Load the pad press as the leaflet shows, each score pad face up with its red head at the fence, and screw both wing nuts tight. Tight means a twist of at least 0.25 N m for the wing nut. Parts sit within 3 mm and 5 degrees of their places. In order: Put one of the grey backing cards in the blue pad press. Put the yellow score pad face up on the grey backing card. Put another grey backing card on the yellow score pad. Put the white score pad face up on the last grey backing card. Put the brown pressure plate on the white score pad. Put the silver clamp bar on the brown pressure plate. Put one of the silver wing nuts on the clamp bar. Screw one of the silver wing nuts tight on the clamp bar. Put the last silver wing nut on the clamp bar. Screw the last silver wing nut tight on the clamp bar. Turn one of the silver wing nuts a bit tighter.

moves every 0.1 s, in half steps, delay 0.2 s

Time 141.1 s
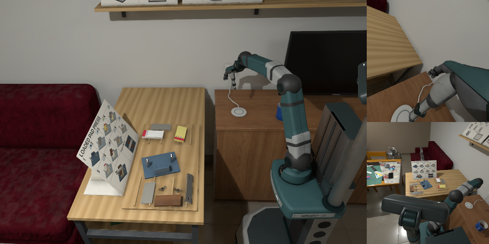C538 R561722623500600500463500593096t515488623i521606624m504606625e607662515

hold
R500498500
R500492500e500492500
R500482500e500482500
R500474500e500472500
R500466500e500464500
R500458500e500458500
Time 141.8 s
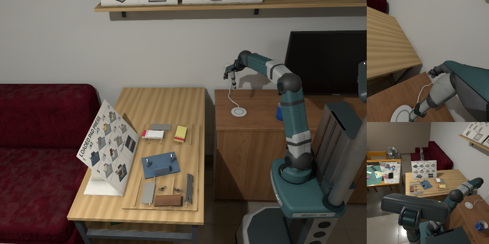C538 R561720623500600500463500593096t515488623i521606624m504606625e607660515

R500452500e500456500
R500446500e500456500
R500448500e500456500
R500456500e500458500
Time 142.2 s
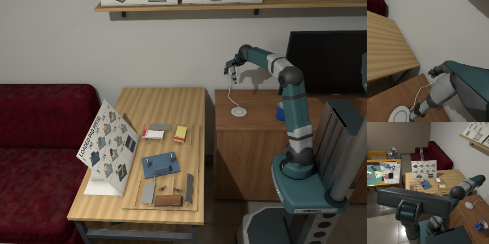C538 R561711623500600500463500593096t515488623i521606624m504606625e607652515

R500460500e500460500
R500462500e500460500
R500460500e500458500
R500458500e500458500
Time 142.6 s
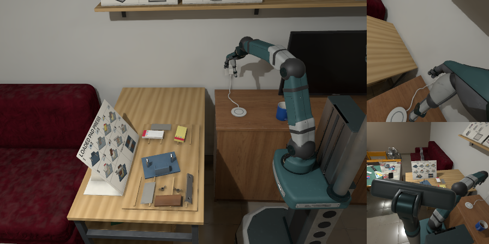C538 R561700623500600500463500593096t515488623i521606624m504606625e607643515

R500458500e500458500
R499458498e500458500
R499458498e500458500
R500458500e500458500
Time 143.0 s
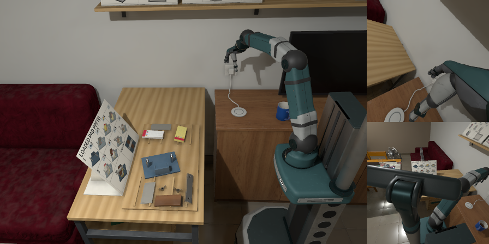C538 R561690623500600500463500593096t515488623i521606624m504606625e607631515

R500458500e500458500
R500458500e500458500
R500460500e500458500
R500458500e500458500
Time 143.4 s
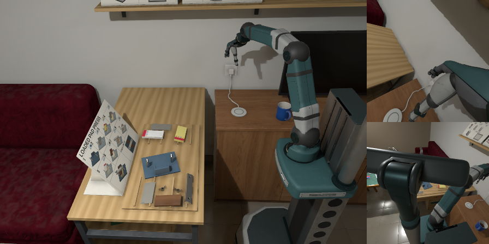C538 R560681623500600500463500593096t515488623i521606624m504606625e607622515

R500458500e500458500
R500458500e500458500
R500458500e500458500
R500458500e500458500
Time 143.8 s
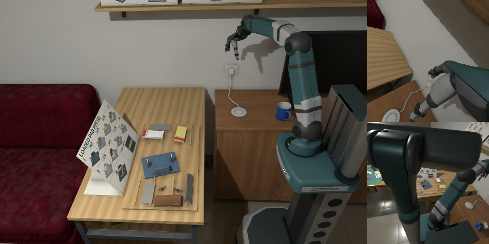C538 R560672623500600500463500593096t515488623i521606624m504606625e607613515

R500460500e500458500
R502458499e500458500
R502458499e500458500
R500458500e500458500
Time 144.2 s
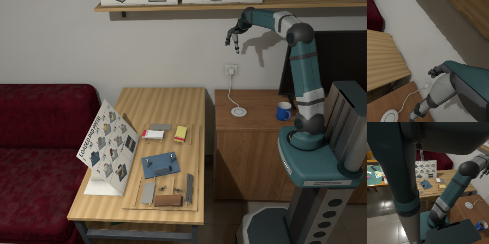C538 R560663623500600500463500593096t515488623i521606624m504606625e607604515

R500460500e500458500
R500466500e500458500
R500474500e500462500
R500482500e498474501
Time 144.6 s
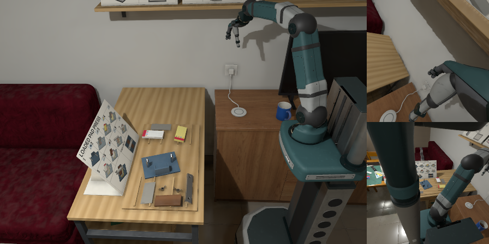C538 R561655623500600500463500593096t515488623i521606624m504606625e607597515

R500490500
R500496500
hold
hold
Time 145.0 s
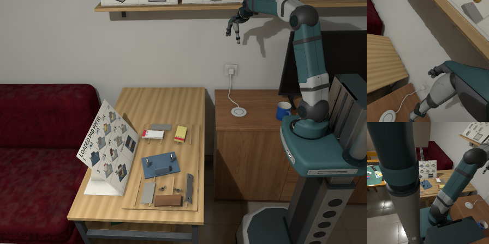C538 R561651623500600500463500593096t515488623i521606624m504606625e607591516

R497498500
R486502493500498500500
R471506482500494500500
R450512470500488500500
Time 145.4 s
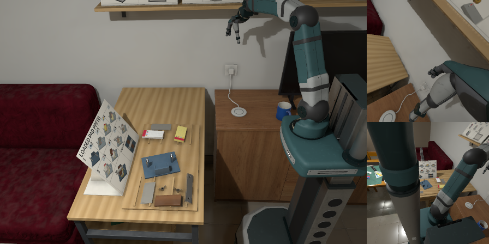C538 R560651623500600500463500593096t515488623i521606624m504606625e607591516

R426520458500484500500
R404526445500480500500
R389528437500476500500
R383530433500476500500
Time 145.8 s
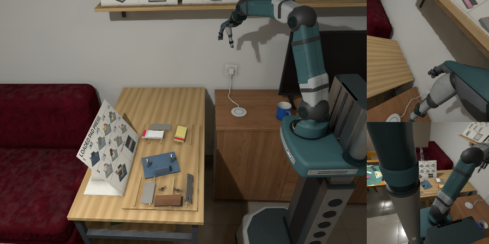C538 R545655614500600500452500588096t515488623i521606624m504606625e604591513

R383530430500476500500
R387532426500476500500
R392530419500476500500
R399530408500476500500
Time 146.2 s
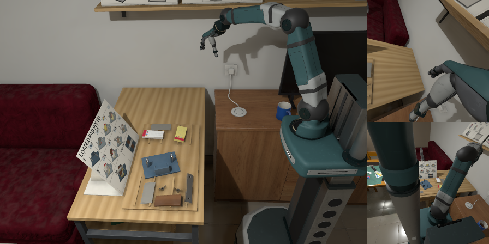C538 R524661601501600500439500579096t515488623i521606624m504606625e598592512

R405530400500476500500
R409530396500476500500
R411530395501476502500
R412530393501476502500
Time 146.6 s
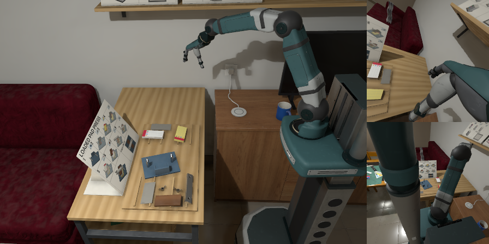C538 R501669579501600500424501565096t515488623i521606624m504606625e590593507

R418530391500476500500
R425530387500476500500
R431530382500476500500
R440530377500476500500
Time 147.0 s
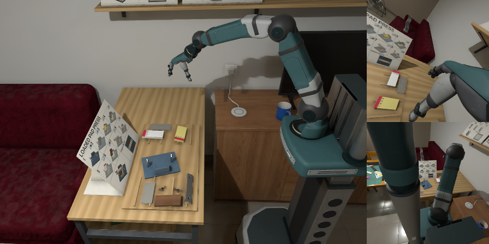C538 R486674560501600501414500551096t515488623i521606624m504606625e585594504

R449530372500476500500
R453530371500476500500
R455528369498476501500
R459530368498476501500
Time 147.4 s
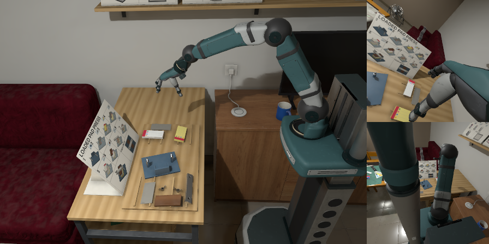C538 R473682531501600501405500533096t515488623i521606624m504606625e578596496

R465530369500476500500
R474530366500476500500
R482530364500476500500
R492528363500476500500
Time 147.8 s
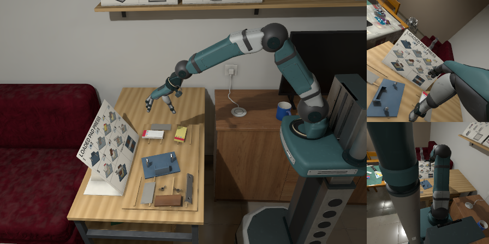C538 R466688503501600502401500515096t515488623i521606624m504606625e573598488

R501528364498476501500
R505530363498476501500
R505528363500476500500
R511530363500476500500
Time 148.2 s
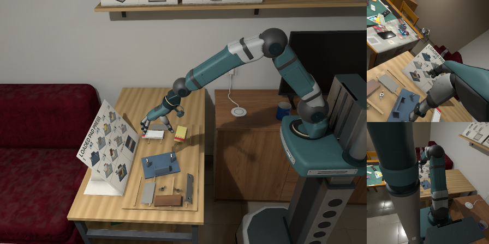C538 R466694478500600502400500499096t515488623i521606624m504606625e572598481

R518528365500476500500
R529528369500476500500
R537528369500476500500
R544528371500476500500
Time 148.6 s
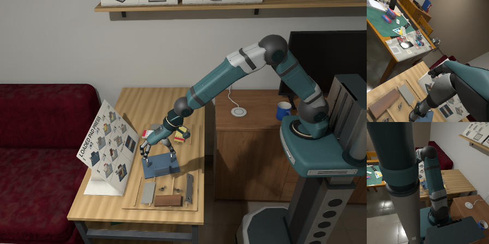C538 R469700450500600502402500480096t515488623i521606624m504606625e570600472

R550528372498476501500
R554528373498476501500
R557528376500474500500
R562530379500474500500
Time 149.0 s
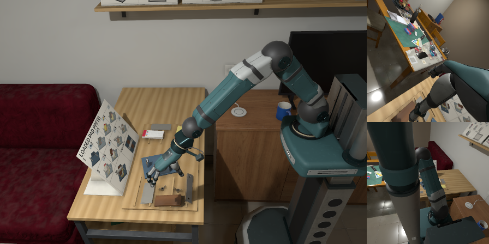C538 R478706423499600502407500462096t515488623i521606624m504606625e571601462

R569528381500476500500
R578526389500476500500
R586528395500476500500
R592528399500476500500
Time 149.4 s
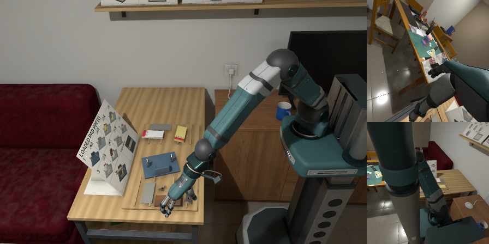C538 R494713396498600503418500443096t515488623i521606624m504606625e574604450

R593528397500474500500
R596528400500474500500
R600526408500476500500
R605526416500476500500
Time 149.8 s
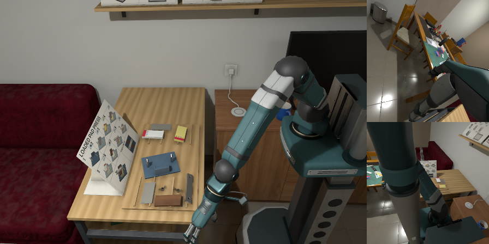C538 R511719377498600503428500430096t515488623i521606624m504606625e577605442

R612526421500474500500
R618526429500474500500
R622526436499474498500
R623526437499474498500
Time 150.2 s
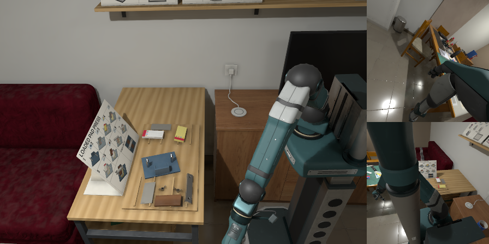C538 R537725359497600503445501416096t515488623i521606624m504606625e586607431

R626528441499474498500
R627528448500474500500
R629526456500474500500
R631524468499474498500
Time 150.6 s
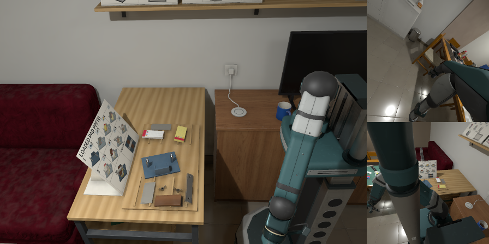C538 R560731348497600502460501408096t515488623i521606624m504606625e593609425

R633524476499474498500
R637524481499474498500
R634524484500474500500
R621522487500476500500
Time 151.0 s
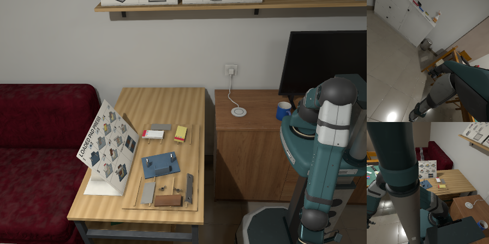C538 R587736342496600501479500402096t515488623i521606624m504606625e603610419

R603520490500480500500
R563510493499488498500
hold
R506500500
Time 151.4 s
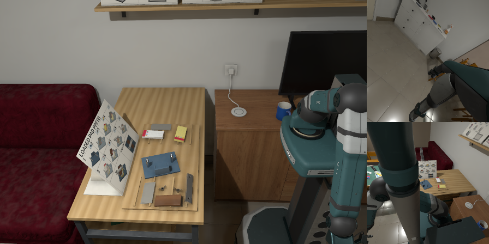C538 R610741339495600501495500400096t515488623i521606624m504606625e614613415

hold
hold
hold
R514502498500496500500
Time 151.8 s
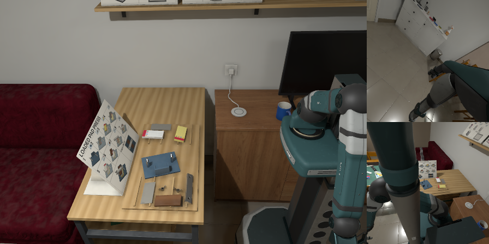C538 R611741339496600500496500400096t515488623i521606624m504606625e615613414

R527504498500494500500
R520504499
hold
hold
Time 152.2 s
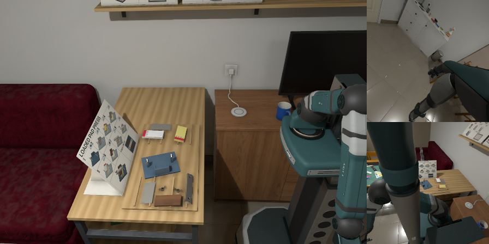C538 R615741339496600500498500400096t515488623i521606624m504606625e617613414

hold
hold
B501500496
B502500490
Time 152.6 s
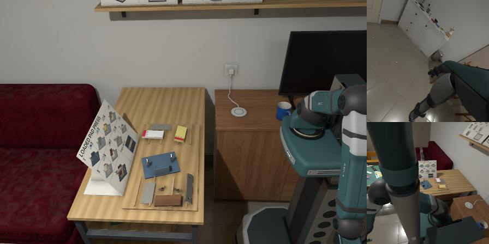C538 R615741339496600500498500400096t515488623i521606624m504606625e617614414

B504500482
B505500474
B507500467
B508500461
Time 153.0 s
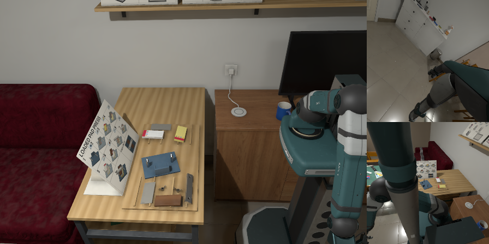C538 R609741340496600500495500400096t515488623i521606624m504606625e614614414

R498500501 B510500454
B511499448
B512499442
B513499437
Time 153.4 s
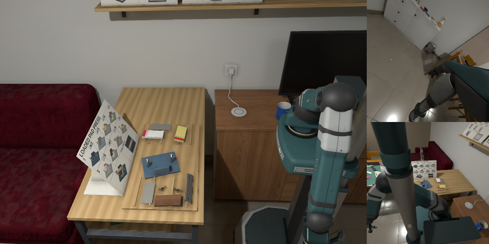C538 R587741344496600501482500402096t515488623i521606624m504606625e603614417

B514499433
R498498501 B515499429
B516499425
B516499422
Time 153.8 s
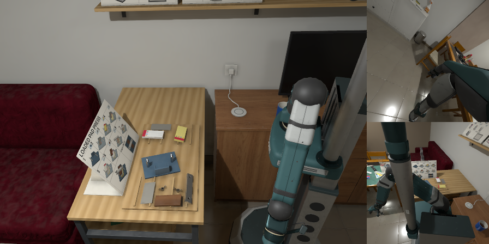C538 R556741357496600502463500407096t515488623i521606624m504606625e587614425

B517499418
B518499417
R500500503 B518498416
B518498415
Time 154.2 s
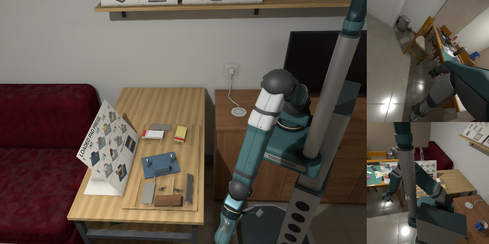C538 R522741380497600503442500418096t515488623i521606624m504606625e569613439

B517498417
B517498419
B517498419
B517498421
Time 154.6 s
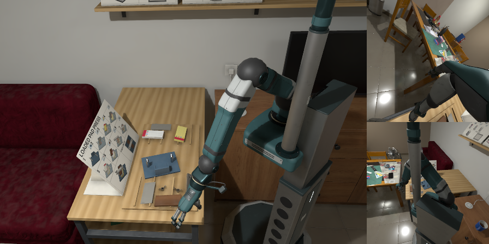C538 R493741414497600503423500436096t515488623i521606624m504606625e553613459

B516499424
B515499428
B514499431
R500500500 B514499435
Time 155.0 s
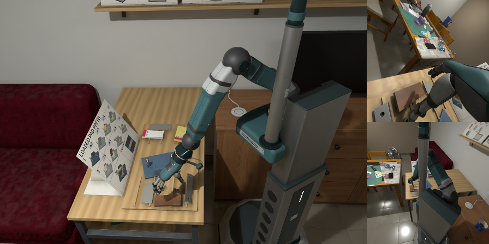C538 R473741455498600504409500458096t515488623i521606624m504606625e542613485

B513499441
B511499447
B509499452
B508499459
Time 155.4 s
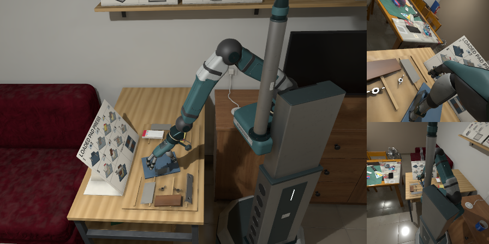C538 R466741482499600504404500473096t515488623i521606624m504606625e539614499

B507499466
R500500500 B506499472
B504499479
R500498497 B503499487
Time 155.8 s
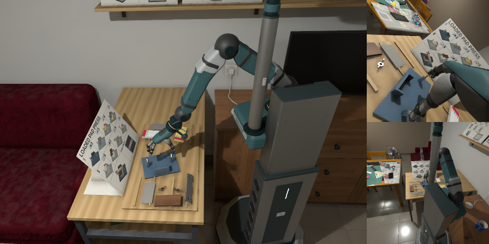C538 R464741502499600504401500485096t515488623i521606624m504606625e538614512

hold
hold
hold
hold
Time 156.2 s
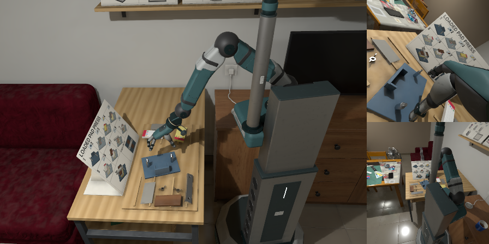C538 R464741507500600504401500488096t515488623i521606624m504606625e539614516

hold
Rm500499500 B500500500
Ri498500500m500488501
Ri496500500m500457488
Ri495500500m501442464
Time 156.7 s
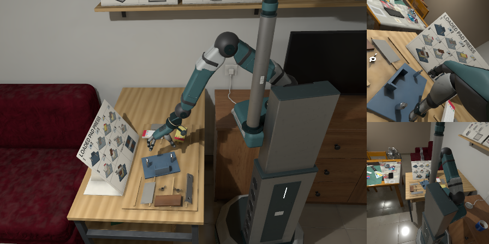C538 R464741507500600504401500488096t515488623i521606624m504606625e539614516

Rm502455454
Ri498500500m502479465
hold
Rm500498493
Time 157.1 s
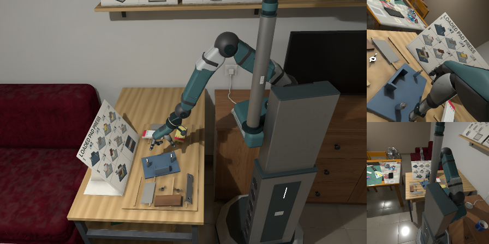C538 R464741507500600504401500488072t515488623i516604624m505546587e539614516

Rm500500495
R500496497t500510501i499490501
R501490492500498500500t500509502i500491502m500500498
R503484479500496500500t500505501i500496501
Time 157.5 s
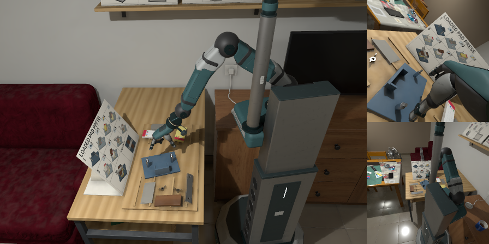C538 R464741507500600504401500488071t515488623i516605624m506543575e539614516

R504480462500492500500t500511502i500489502m500500499
R505480448500490500500t501524501i501475501m500500497
R506488434500486500500t500503500i500497500m501500500
R506502428500486500500t500509500i500493500m500500499
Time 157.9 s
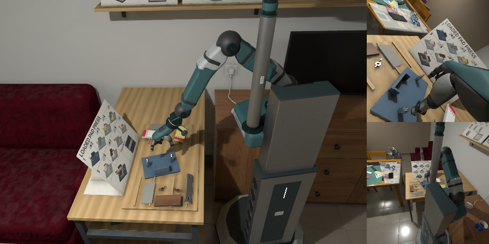C538 R464738501499600504401500483053t515500626i515592627m506543574e540612514

R506514434500488500500t499487498i499515498m500500502
R503520449500492500500
R502520466500494500500
R503514482
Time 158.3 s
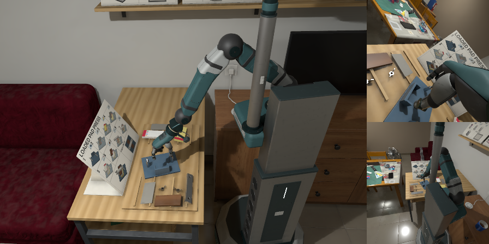C538 R466739488499600504403500474046t515505625i515589626m506543573e541612508

R503506492
hold
hold
R499500498500500500500
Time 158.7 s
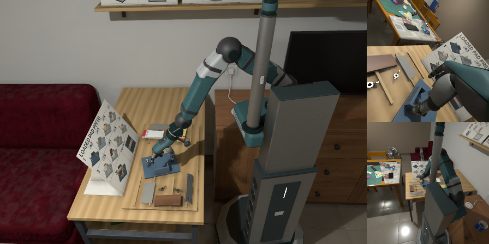C538 R466741484499600504404500472056t515498624i515595625m506543574e540614505

hold
hold
R497512508
R492528515500502500500
R487544522500504500500
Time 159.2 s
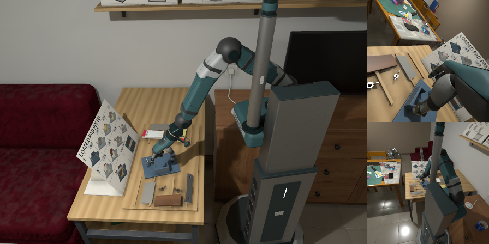C538 R466741484499600504404500472056t515498624i515595625m506543574e539614505

R484554527501504502500
R490558522
R496552511
R498536504
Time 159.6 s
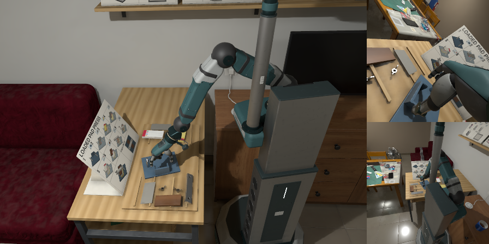C538 R463752489499600505403500474056t515498624i515595625m506543574e533624506

R498520501
R501510502
hold
hold
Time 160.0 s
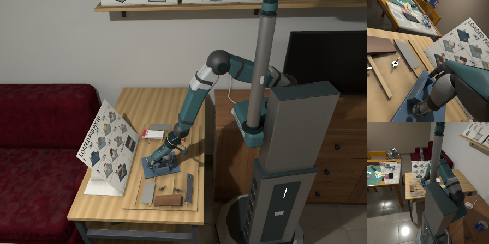C538 R463759490499600505403500475056t515498624i515595625m506543574e530628506

Rt500507500i500493500
Rt500513500i500487500
Rt500513500i500487500
Rt500502500i500498500
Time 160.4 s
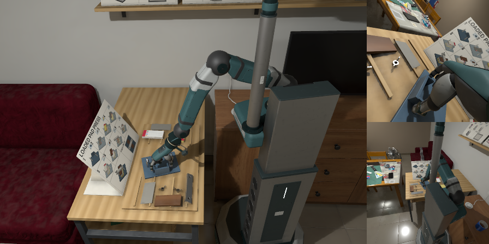C538 R463759490499600505403500475051t515501624i515592625m506543574e530628506

Rt501507500i501494500m500500498
Rt501513500i501487500m500500497
R500500500499502498500t501516500i501484500m500500497
R500500500496506498500t501518499i501483499m500500497
R499500498494510500500m500500497
R497500500492512499500m500500497
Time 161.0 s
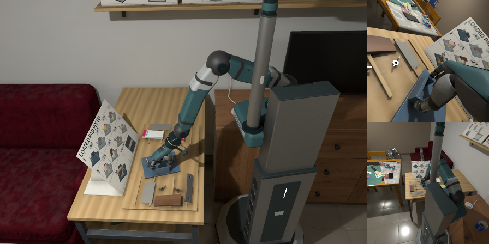C538 R463759490499600504403500476042t515507624i515585626m506544571e530628506

R497500500489516499500m500500497
R494500500487518498500
R494500500487518498500t508518499m500500497
R496500501486520499500
